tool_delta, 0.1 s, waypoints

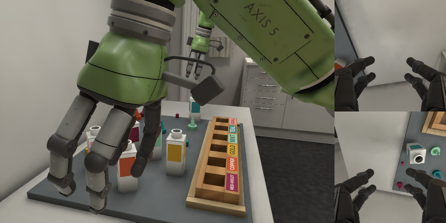R 106 148 990, -21 97 13, -9 12 -99, 62, tips 18 -39 147, 18 39 147, -18 39 147, -18 -39 147. L -64 148 230, -25 97 -3, -35 -12 -93, 62, tips 18 39 146, 18 -39 147, -18 -38 147, -18 39 147. Base. Camera 355, 0 31 95, 100 -2 0

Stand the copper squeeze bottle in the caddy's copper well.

R501500499500500502499t500501501i500500500m500500500r500500500 L501500499500500501499t500500500i500500499m500500499r500500499 B545469487
